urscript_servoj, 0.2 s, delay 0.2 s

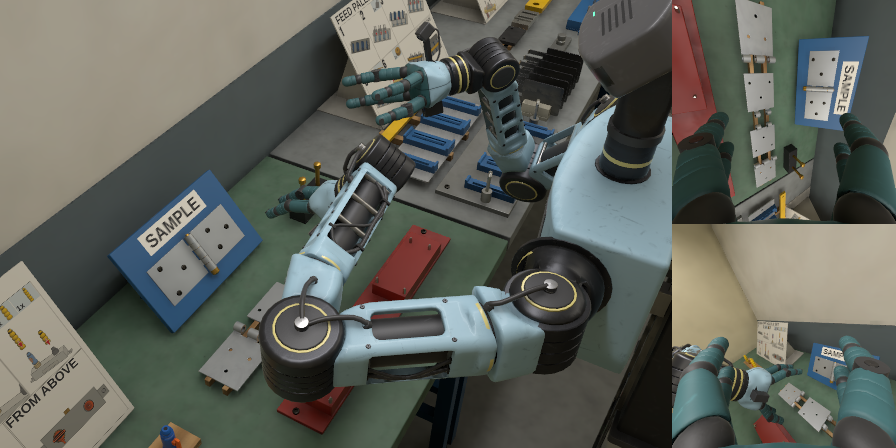R joints 30 19 -14 143 48 -71 118, 439 -26 409, 63 77 -7, 71 -61 -34, 112, tips 19 -66 131, 19 66 131, -19 66 131, -19 -66 131. L joints 89 44 -82 129 60 -93 -97, 467 108 221, 57 0 -82, 82 0 57, 112, tips 19 66 131, 19 -66 131, -19 -66 131, -19 66 131. Torso joints 738. Base. Camera 17 811 980, 37 -65 -66, -87 -49 0
servoj([0.5301, 0.3287, -0.2499, 2.5022, 0.8384, -1.2326, 2.0665]) # right
rq_move(0) # right
set_thumb([0.019, -0.066, 0.131]) # right
set_index([0.019, 0.066, 0.131]) # right
set_middle([-0.019, 0.066, 0.131]) # right
set_ring([-0.019, -0.066, 0.131]) # right
servoj([1.5549, 0.7698, -1.4239, 2.2564, 1.0446, -1.6158, -1.6994]) # left
rq_move(0) # left
set_thumb([0.019, 0.066, 0.131]) # left
set_index([0.019, -0.066, 0.131]) # left
set_middle([-0.019, -0.066, 0.131]) # left
set_ring([-0.019, 0.066, 0.131]) # left
set_torso([0.738])
set_base([0.000, 0.000, 0.0000])

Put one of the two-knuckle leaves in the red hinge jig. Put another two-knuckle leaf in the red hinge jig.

servoj([0.6208, 0.5241, -0.3420, 2.4358, 0.9470, -1.2281, 1.6231]) # right
set_thumb([0.019, -0.065, 0.131]) # right
set_index([0.019, 0.065, 0.131]) # right
set_middle([-0.019, 0.065, 0.131]) # right
set_ring([-0.019, -0.065, 0.131]) # right
servoj([1.5221, 0.7505, -1.4350, 2.1623, 1.0920, -1.5833, -1.7597]) # left
rq_move(12) # left
set_thumb([0.019, 0.062, 0.132]) # left
set_index([0.019, -0.061, 0.132]) # left
set_middle([-0.019, -0.061, 0.132]) # left
set_ring([-0.019, 0.061, 0.132]) # left
set_base([0.000, 0.000, 0.0002])
